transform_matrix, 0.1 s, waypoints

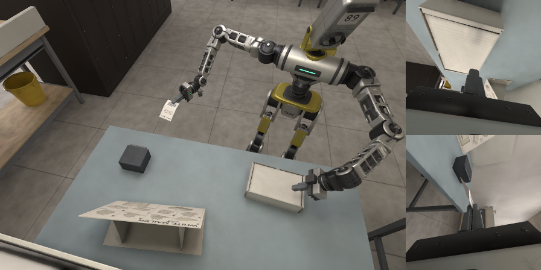R 426 -589 154, 94 -29 -19, 20 1 98, 0. L 603 147 159, 11 -56 -82, 98 20 0, 0. Base. Camera 1110 8 1008, -52 -31 -79, -50 87 -1
right matrix: 0.285 0.199 0.938 0.426 0.956 0.009 -0.292 -0.589 -0.067 0.980 -0.188 0.154; gripper: 0.000
left matrix: -0.163 0.980 0.111 0.603 0.803 0.197 -0.563 0.147 -0.574 -0.003 -0.819 0.159; gripper: 0.000
base: 0.000 0.000 0.000

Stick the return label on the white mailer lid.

right matrix: 0.319 0.209 0.924 0.436 0.945 0.006 -0.328 -0.530 -0.074 0.978 -0.196 0.154
left matrix: -0.156 0.982 0.109 0.603 0.801 0.191 -0.568 0.145 -0.578 -0.001 -0.816 0.158
